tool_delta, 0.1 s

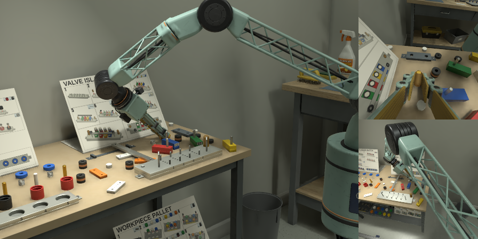R -83 591 1806, 57 70 42, 59 0 -81, 20. Base. Camera 621, -1 28 96, 100 2 0

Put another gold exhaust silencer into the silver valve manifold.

R504500496500500500480 B500500500
